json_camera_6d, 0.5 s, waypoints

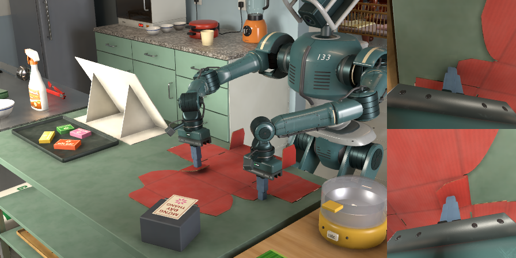R 13 113 1807, 12 95 28, -67 -13 73, 0. L 204 196 1617, 4 94 35, -68 -23 70, 0. Base. Camera 777, -3 -93 -36
{"right": {"position": [0.013, 0.113, 1.807], "rotation": [-0.738, 0.270, -0.619, -0.665, -0.133, 0.735], "gripper": 0.000}, "left": {"position": [0.204, 0.196, 1.617], "rotation": [-0.732, 0.265, -0.628, -0.680, -0.228, 0.696], "gripper": 0.000}, "base": [0.000, 0.000, 0.000]}

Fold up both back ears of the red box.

{"right": {"position": [0.015, 0.125, 1.808], "rotation": [-0.737, 0.270, -0.619, -0.664, -0.118, 0.739], "gripper": 0.000}, "left": {"position": [0.196, 0.189, 1.622], "rotation": [-0.733, 0.266, -0.626, -0.679, -0.236, 0.695], "gripper": 0.000}, "base": [0.000, 0.000, 0.000]}
